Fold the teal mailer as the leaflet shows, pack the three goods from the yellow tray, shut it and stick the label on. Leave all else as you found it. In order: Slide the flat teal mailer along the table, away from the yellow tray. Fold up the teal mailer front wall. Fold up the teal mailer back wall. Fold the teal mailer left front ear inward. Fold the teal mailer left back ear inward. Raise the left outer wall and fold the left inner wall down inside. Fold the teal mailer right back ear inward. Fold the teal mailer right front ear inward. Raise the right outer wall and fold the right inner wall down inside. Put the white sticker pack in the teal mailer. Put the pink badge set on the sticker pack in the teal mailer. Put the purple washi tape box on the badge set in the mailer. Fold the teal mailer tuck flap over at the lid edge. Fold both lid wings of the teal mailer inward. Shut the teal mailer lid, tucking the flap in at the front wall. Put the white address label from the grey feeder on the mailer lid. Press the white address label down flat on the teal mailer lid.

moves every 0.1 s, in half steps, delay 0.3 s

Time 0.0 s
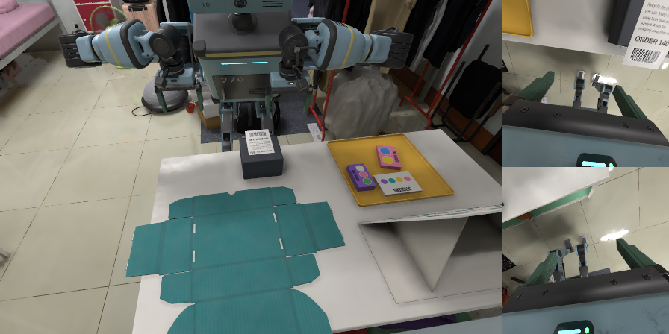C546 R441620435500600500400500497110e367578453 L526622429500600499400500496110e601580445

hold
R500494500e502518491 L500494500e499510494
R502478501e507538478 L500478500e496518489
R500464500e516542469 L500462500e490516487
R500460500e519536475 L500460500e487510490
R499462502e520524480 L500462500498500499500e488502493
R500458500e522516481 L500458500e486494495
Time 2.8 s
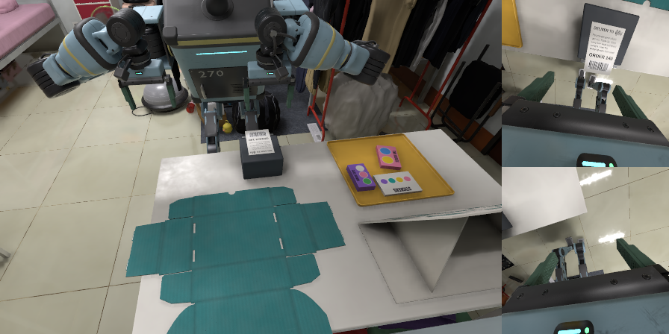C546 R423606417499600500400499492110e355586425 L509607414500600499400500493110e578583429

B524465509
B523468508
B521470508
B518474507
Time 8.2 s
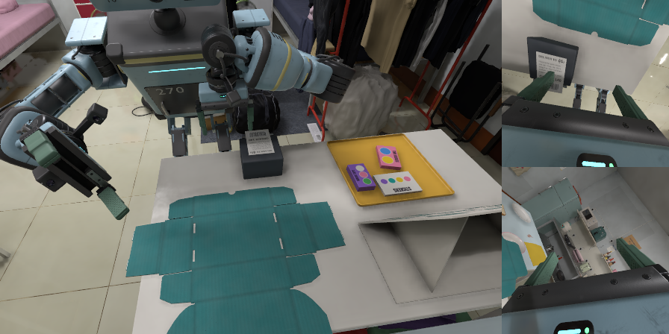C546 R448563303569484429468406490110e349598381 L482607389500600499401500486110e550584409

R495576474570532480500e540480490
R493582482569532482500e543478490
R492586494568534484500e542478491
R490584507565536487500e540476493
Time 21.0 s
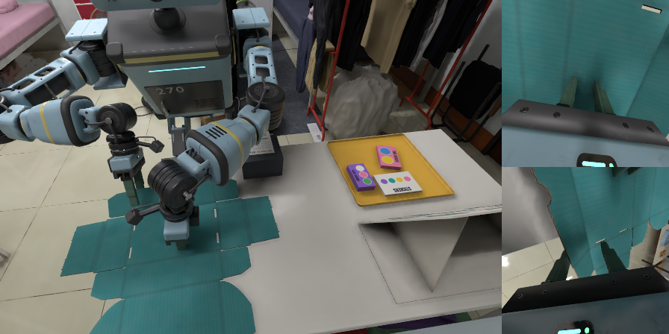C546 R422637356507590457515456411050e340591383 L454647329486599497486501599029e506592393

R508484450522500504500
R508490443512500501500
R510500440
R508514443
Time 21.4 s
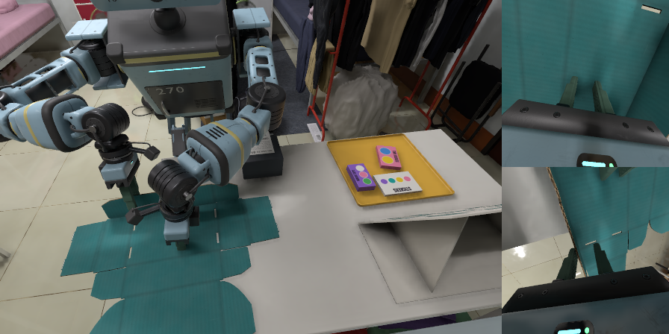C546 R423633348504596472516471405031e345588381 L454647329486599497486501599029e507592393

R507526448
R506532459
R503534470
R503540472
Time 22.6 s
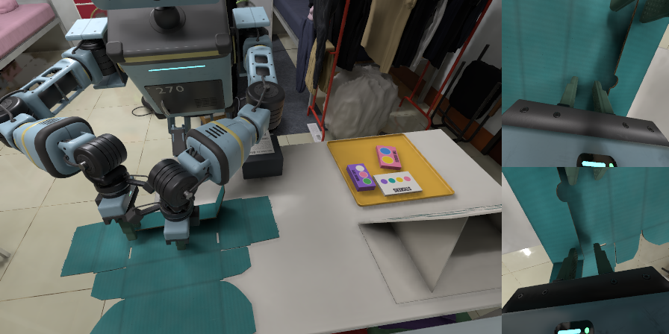C546 R426640332505597476516475404031e354591379 L454646329486599496486502599028e506592393

hold
R498508496
R496488505
R493476520500502500510
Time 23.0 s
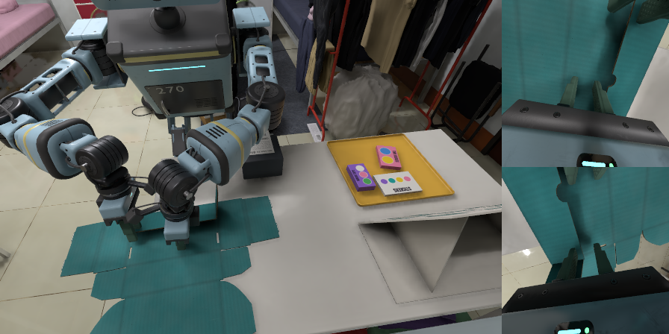C546 R426640332505597476516475404031e354591379 L454646329486599496486502599028e506592393

R492470534503500500504
R492480544513500502500
R494490548525500504500 L500528503
R492498557529500505506e497492500 L505494504503498500500
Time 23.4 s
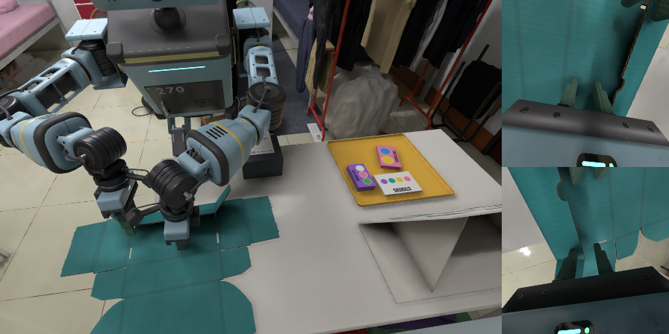C546 R425636336504597475515475404039e352590379 L454647329486599497486501599028e507592393

R488494562529500505500 L508454503503496500504
R481460538524502495500 L504412508501496496500
R475428506518506486503 L496398525501498488509
R457432480517534481500 L480418553503500482500
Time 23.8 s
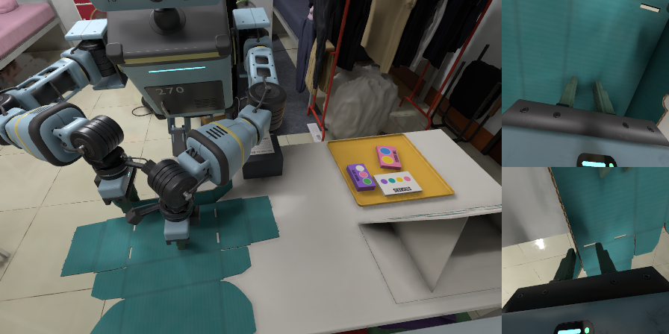C546 R423634347502600492516492402040e351588379 L454645329487599498485500599031e507592393

R444454465520564480500 L466448575505500481500e494458501
R445474463519572482500 L460476573502500487500
R457484467515570486505 L460494563502500494504
R465492471516566489500 L463506555
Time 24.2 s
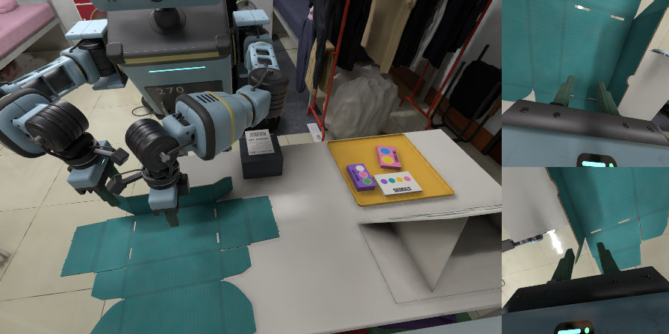C546 R416621348513599505499505400043e345585381 L452626337496600499484500599041e508582393

R465490466516566489505e471498515 L464508551
R466494459522574481500e471500515 L468520536
R465496453528582476504 L475534519
R474500458531570479500 L485538506e491514498
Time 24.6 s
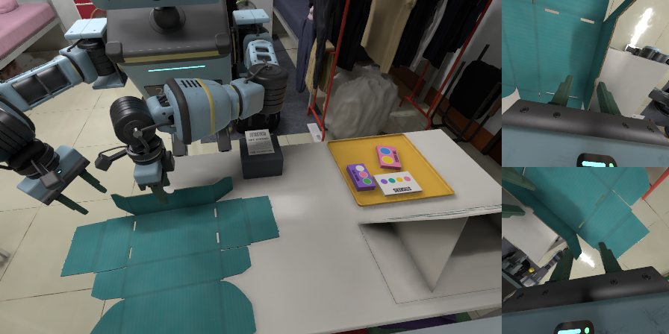C546 R407618340527596508450520416053e337585385 L443625351500600500484500599045e507579393

R486502469531554483504 L494536501500500500497e496512499
R492500474529548485500 L500532500e498514499
R489502474531548486507 L499530502500500500487e500516500
R488504466543560483500 L498520499502500501500
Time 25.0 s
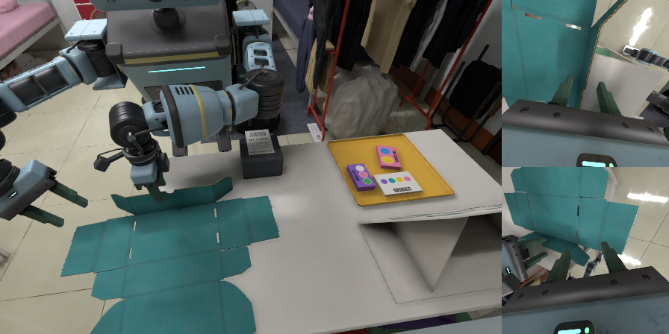C546 R400616331545589508421545459061e332587388 L439631355500600500484500599045e506582392

R493502457557576481506 L500506497502500501470
R500506457566580485500 L502502494503500500500
R506508462567572491500 L502500494504500501500
R509508472559556492500
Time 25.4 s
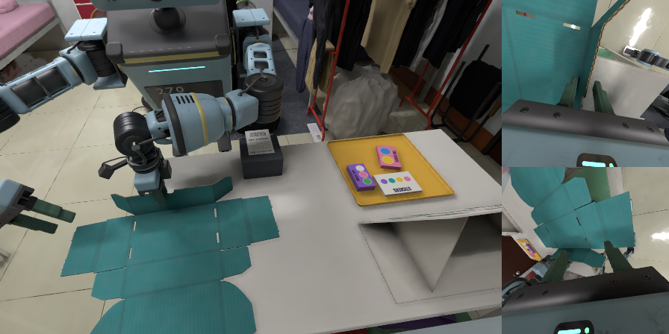C546 R398616324561579511420560510074e333589387 L438636354500600500484499599023e505585392

R507508480549542492505 L500502497
R506508485544538491500 L498502499502500501500
R506508485540536490500
R505508486534530491500
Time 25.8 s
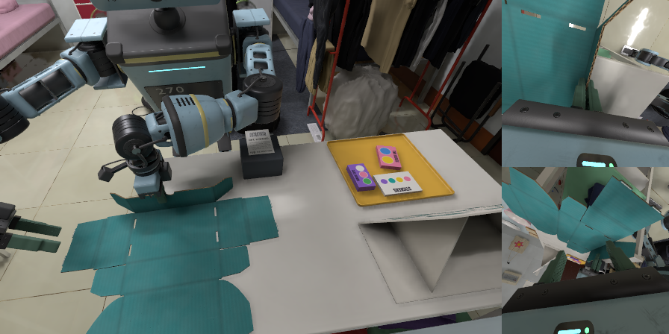C546 R399618317573567514445545570079e340591384 L439636354500600503484497599003e505586392

R504504488526522492500 L500500500
R502502494514512495500
hold
R500500500500500500500
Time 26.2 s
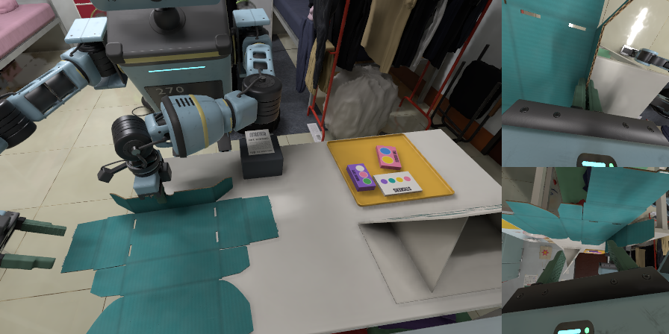C546 R400619313581558514467524591079e344593382 L439636353500600503484497599003e504586392

hold
hold
hold
hold
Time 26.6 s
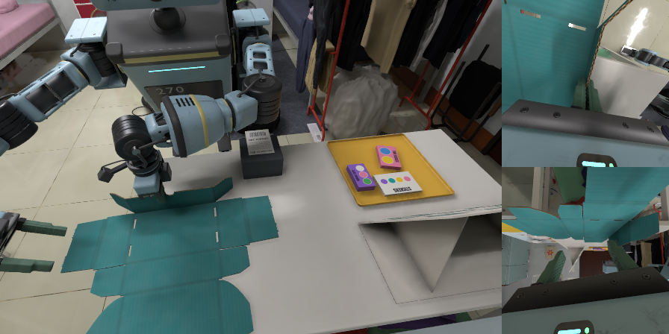C546 R400619313582556513471521593079e345594382 L439636353500600503484497599003e504586392

R500500503
Re492496504
hold
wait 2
R499506514535524497504 L499472494506500502500
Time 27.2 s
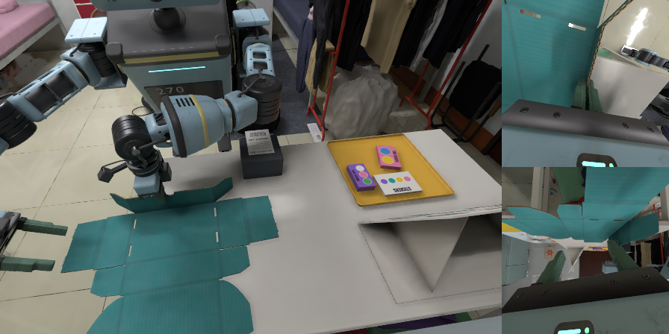C546 R400619313582556513470521593079e344594382 L439636353500600503484497599003e504586392

R497510528570546490510 L500442490512500501500
R493516530586552485500e451530528 L499430494512500501500
R497518523592546482509e470532523 L499432504507502500500
R503520512594530476500e518552503 L499432517
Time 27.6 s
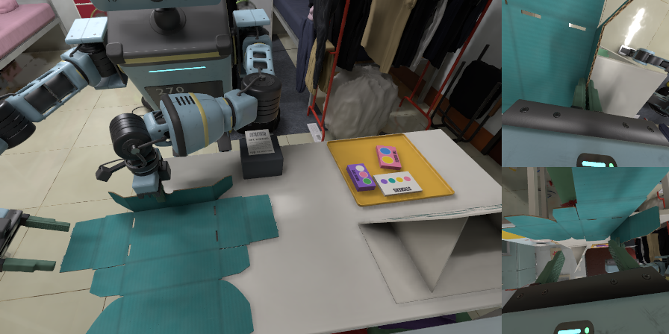C546 R400620315584552513482504598088e342595383 L439632352499600506484494598003e504585392

R503520500587516468507e561564486 L497436528502502501500
R502518497562506474500e566544482 L498452526
R502512497536502485500 L496470522
R502504497522500491500 L497478520e505478504
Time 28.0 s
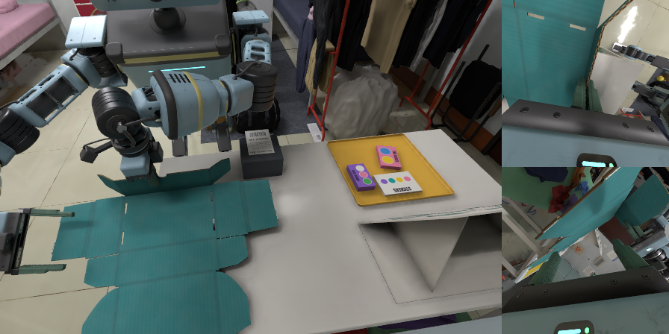C546 R400624319595527516503441580104e337603387 L438617355498599511485489598003e501578393

R501506496519500492500 L497480518
R501506496519500492500 L498478516e503474502
R502504497518500493500e570480478 L497476523503502500500e505472506
L495468536e508472506
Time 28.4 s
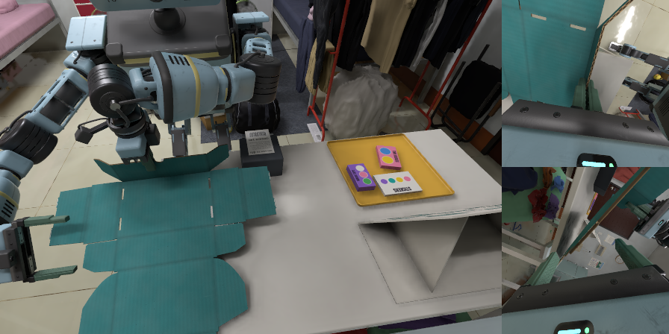C546 R400626318597511520496421561105e349609384 L438610360498599511485489598003e502573393

R503500502 L494466538e510472507
R499500502500500500500 L495480524e506480505
R499500502
R500502500
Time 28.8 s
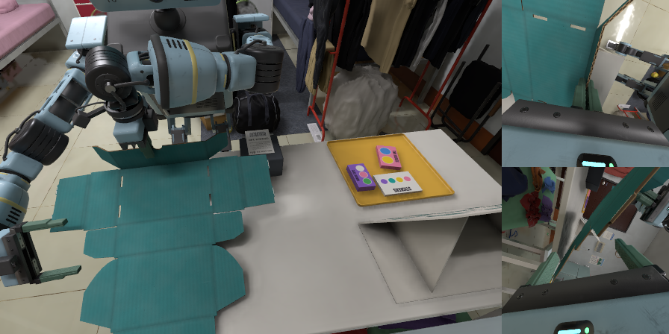C546 R400627317598505521493415553105e360606380 L437604366498599512486488598003e504567394

hold
R506500499e493506502
R520502503e469524511
R534504505e459536517
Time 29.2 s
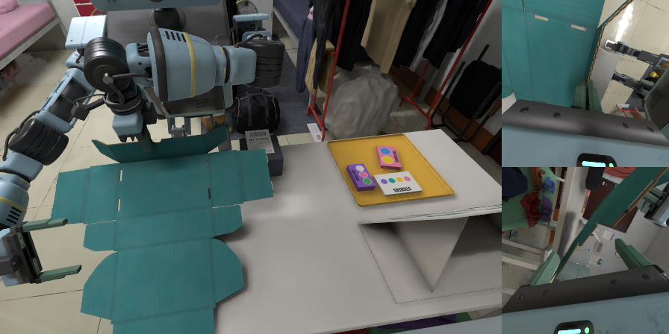C546 R400627317598505521493415553105e360606380 L436603368498599512486488598003e504565395

R538504509500498500500e474530518 L500500500
R541502509e488524513
R557502511499500502500
R581504516499498502500
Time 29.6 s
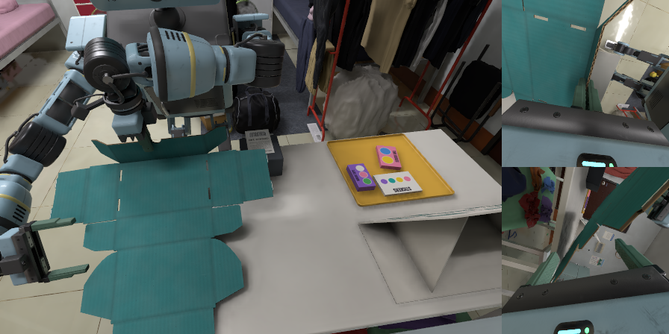C546 R405627318598505521493415553105e355610382 L436603368498599512486488598003e504564395

R579504518
R563504513500498503489
R532502507500498503500
R512500504499496502465
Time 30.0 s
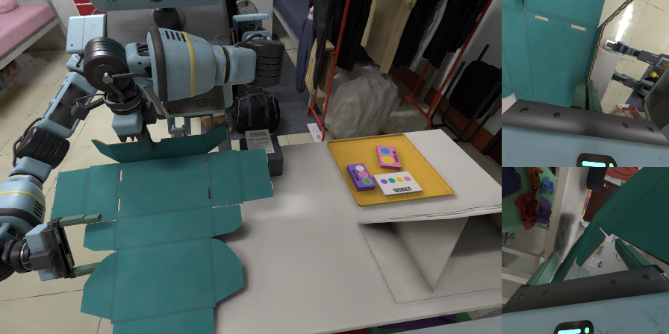C546 R419628321597506523492415553105e353616385 L436603368498599512486488598003e504565395

R502500501499496502500
R500498500500496503460
R501498498500496503469 L500504500
R501500498502496501460 L500510500
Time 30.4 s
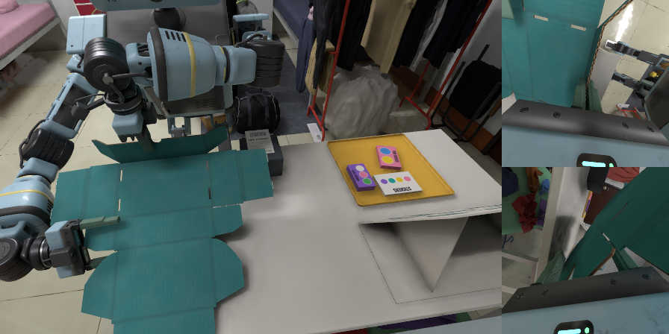C546 R426628323597507525493416553073e356617385 L436603368499599512486488598003e504565395

R500500500500496503460 L501520498500502500500
R502496501 L499530494
R502498501498496503500 L499534494
R500500503495494504500 L501536496
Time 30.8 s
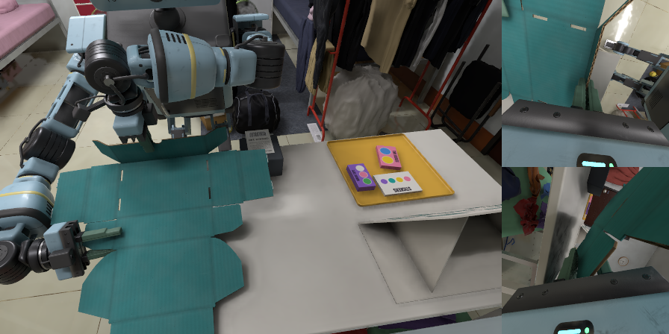C546 R426628322596508528492415552023e359615383 L436604368499599513486487598003e505565395

R503500502486496502500 L501534496497500500500
R502502501473498499500 L501532496496500499500
R500502500462498497500 L500530497494502501500
R500502500455498493500 L500532497494502501500
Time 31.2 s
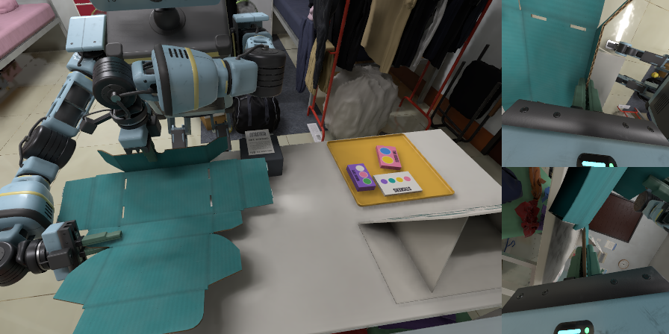C546 R425627323595510530492416553006e361613382 L436612367498599512486488598003e505569394

R500504500449500494500 L501536496496502499500
R499508502448500493500 L499538494494502498500e503508500
R499510504450500492500 L501538496494502498500
R499512504456500495500e472512514 L500536497496500499500
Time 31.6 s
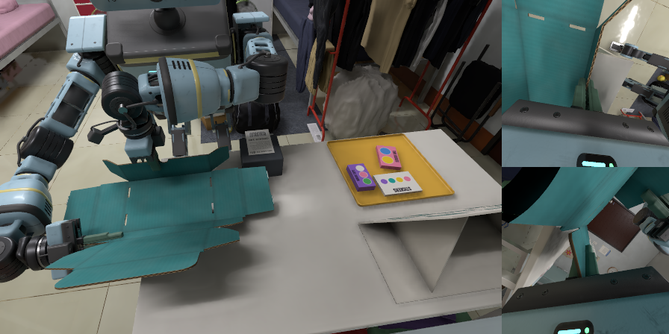C546 R426627323595515527489434575003e358614383 L437619366499600508486492599003e507573393

R499514504458500496500 L500536497496500499500
R499514504461500495513 L501532496496502499500
R499514504458500496500 L501530496497502500500
R501516506456500495500 L500526497497502500500
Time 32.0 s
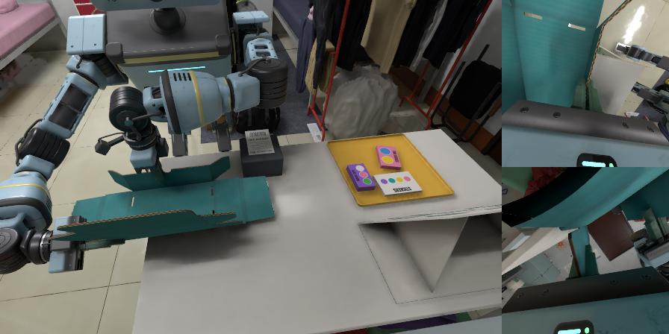C546 R425630324596519521487464592003e352618386 L437628365499600504486496599003e508576393

R502518507468498496500 L499522494496500499500
R502520507 L499516494
R504514505 L500508493
R502510504502500501483 L500502493496500502500
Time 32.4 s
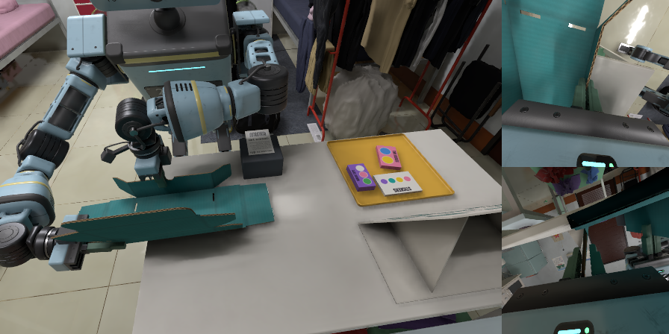C546 R425633324597521514487494599017e347622390 L437634364500600502487498599003e508579393

hold
hold
R503504500
R501504498500500500500 L499498502
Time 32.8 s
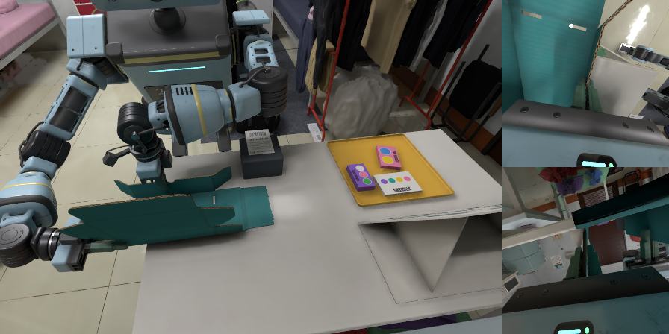C546 R425635325597521514487496599006e347624391 L437636364500600501487499599003e508581393

hold
hold
L499500502502500501527
hold
hold
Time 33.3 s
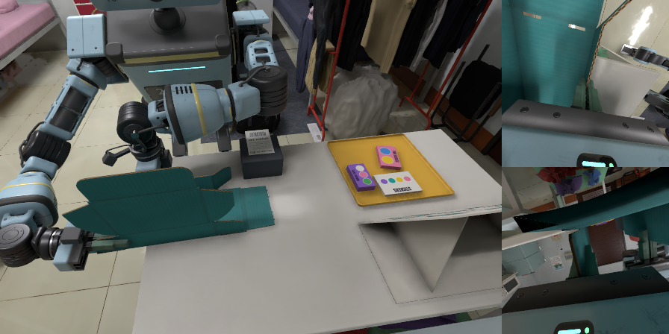C546 R425635325597521514486496599003e347624391 L437636363500600499486501599003e508580393

hold
hold
hold
L512492501
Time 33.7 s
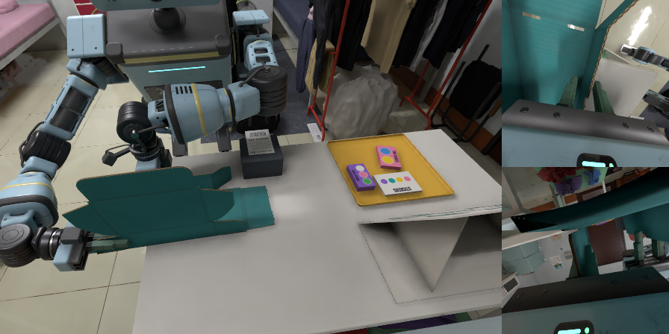C546 R425635325597521514486496599003e347624391 L437636364500600500486500599030e508581393

R501504498499500502500 L544466508
R501502498499500504500 L575448517e576468515
R501502498498500506500 L592452527e589468522
R500504500499498504500 L591470539e595480530
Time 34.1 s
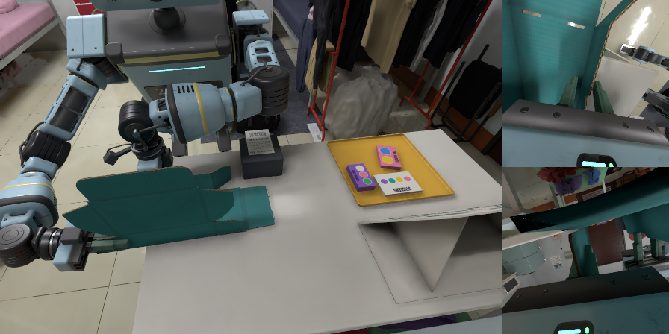C546 R425635325597520514486496599003e347624391 L439635364500600500486500599030e509580393

L579488558
R500504500499500504500 L564506568
L548526562
L537550543
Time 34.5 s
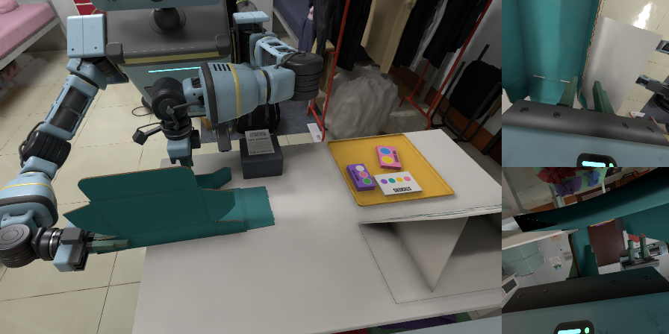C546 R425635325596521515485496599003e348623390 L458626371499600500486500599030e528575398

L534574528
L535582519501500498507
L544558515e536524522
L550530510500500500516
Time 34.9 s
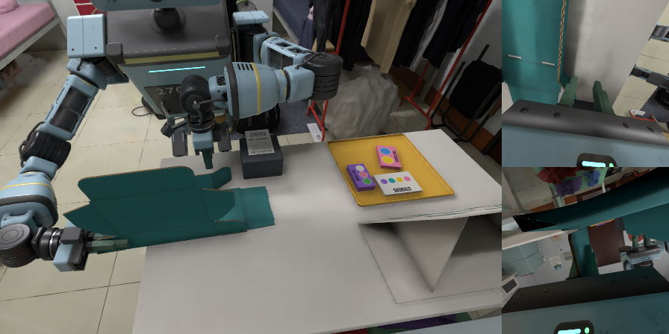C546 R425635325597521515485496599003e348623390 L468633383500600500486500599030e541578403

L551510496
L545504481500500500516
L531500466
L517500458500500500506
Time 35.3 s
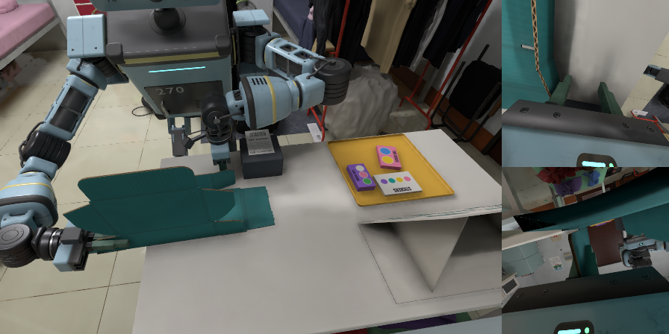C546 R425635325597521515485496599003e348623390 L477644386500600500486500599052e549584408

L503500450
L488502443
L466502442
L448500446500500500490e442494461
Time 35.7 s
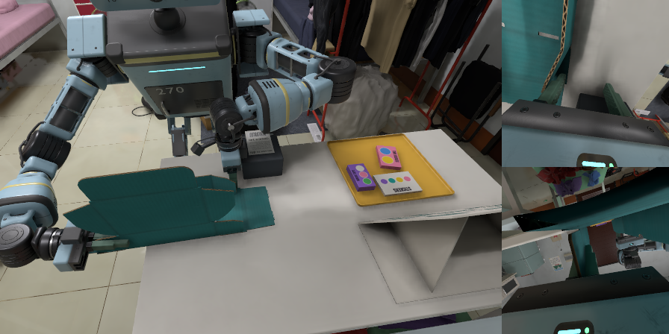C546 R425635325597521515486496599003e348623390 L483644378500600500486500599071e553585411

L439496461
L437492477500500500470
L442488491
L449486501497502500468
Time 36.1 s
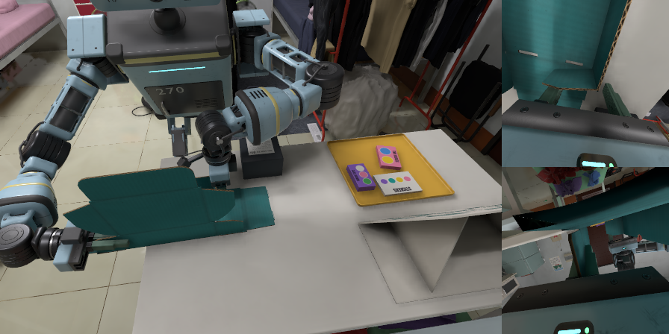C546 R425635325596521515485496599003e348623390 L475644366500600500486500599062e544585405

L461488508
L472492511500500500490
L485496506500500500484
L496498502
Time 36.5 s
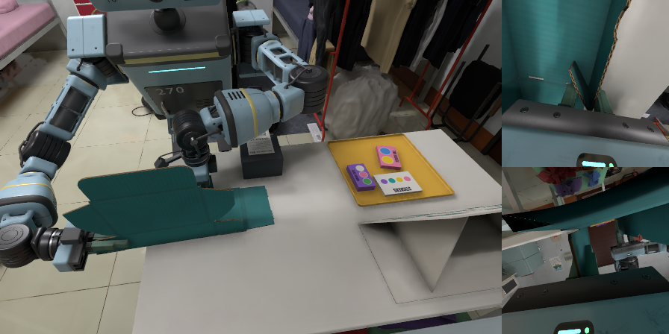C546 R425635325596522515486496599003e348623390 L464642365500600500487500599020e533584399

hold
hold
hold
L500500500503502502500
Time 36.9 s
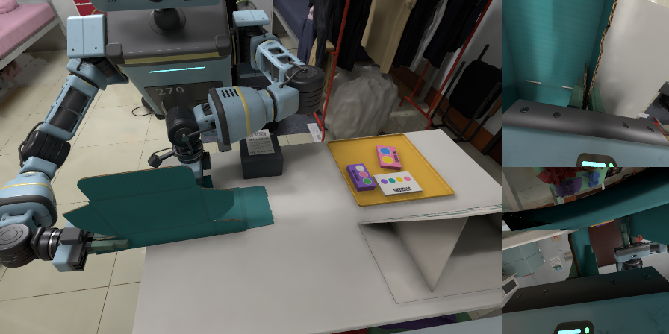C546 R425635325596522515485496599003e348623390 L461641366501600500486500599009e531584398

L500500497515502504500
L500500497519502505515
L498500499513502502500
hold
hold
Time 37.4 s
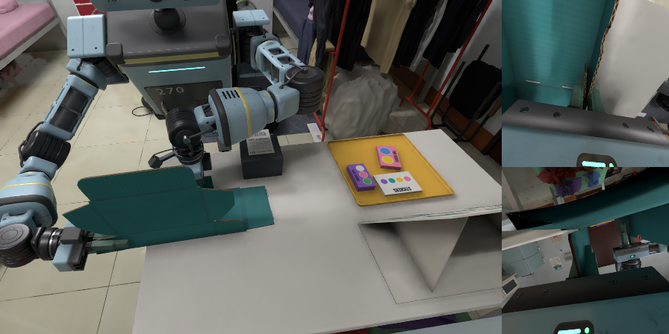C546 R425635325596522515485496599003e347623390 L461641366500600505486495599009e530584398

L502494497497500500510
L506476489490500500500e508478503
L515454484486500499505e511460506
L528426483487500498500
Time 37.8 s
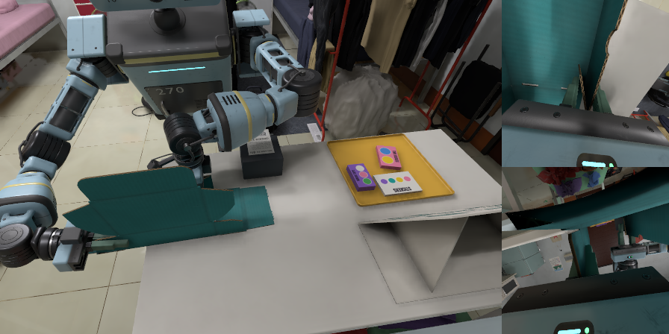C546 R425635325596522515485496599003e348623390 L461641366499599510486490599024e529585397

L540420487491498498500
L547450488496492502500
L548486486502484507495
L549500485509470512500
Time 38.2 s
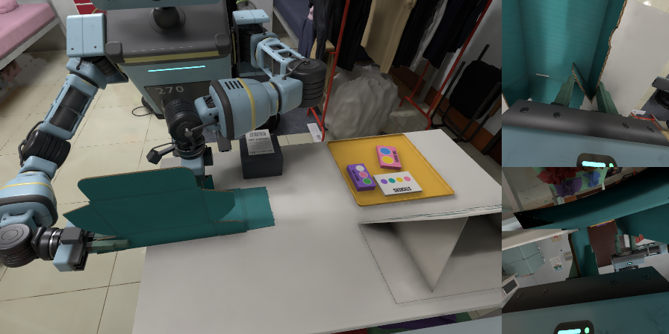C546 R425635325596522515486496599003e348623390 L464631363500600502486498599040e532578399

L551502483512456517493
L553504483517440523500
L552506482521428529492e553522533
L551506479524418531500e555522540
